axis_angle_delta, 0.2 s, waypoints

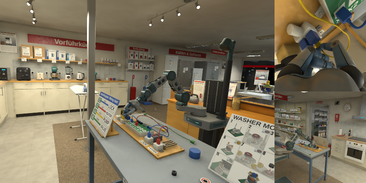R 780 -149 81, 76 1 -65, 65 5 76, 0, tips 0 24 126, 12 0 156, 0 -18 90, -9 0 156. Base. Camera 1295 1004 467, -47 -87 -15, -88 47 5

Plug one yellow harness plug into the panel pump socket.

position: 0.1 0.0 -0.5; rotation: -0.05 1.00 0.04 1.3; thumb: 0.0 0.4 -0.5; index: -0.1 0.0 0.2; middle: 0.0 -0.4 0.2; ring: -0.1 0.0 0.2
base: 0.0 0.0 0.0
